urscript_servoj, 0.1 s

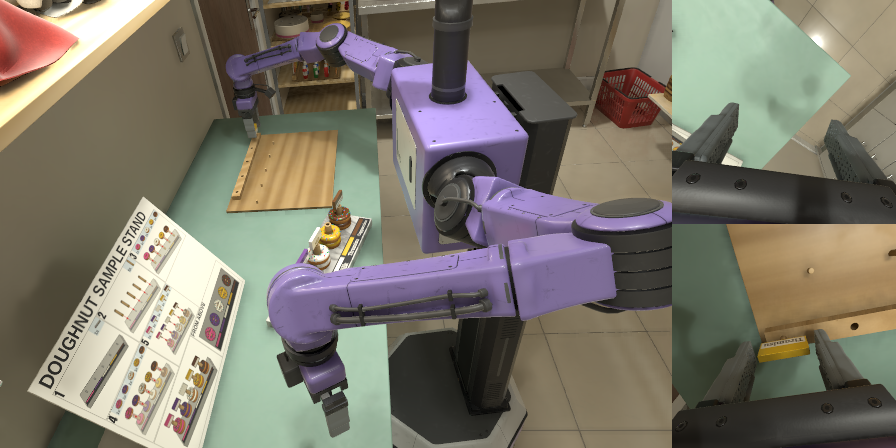R joints 107 61 46 49 -39 -88 14, 526 -621 50, 0 0 -100, 13 99 0, 64. L joints 32 125 146 127 89 89 -172, 334 440 171, 0 0 -100, -34 94 0, 94. Torso joints 777. Base. Camera 283 779 780, 0 -76 -65, -99 8 -10
servoj([1.8603, 1.0725, 0.8091, 0.8590, -0.6720, -1.5363, 0.2514]) # right
rq_move(81) # right
servoj([0.5506, 2.1788, 2.5446, 2.2157, 1.5517, 1.5586, -3.0015]) # left
rq_move(0) # left
set_torso([0.777])
set_base([0.000, 0.000, 0.0000])

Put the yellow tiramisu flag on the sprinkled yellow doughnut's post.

servoj([1.8556, 1.0718, 0.8077, 0.8595, -0.6733, -1.5269, 0.2474]) # right
set_base([0.000, 0.000, 0.0002])
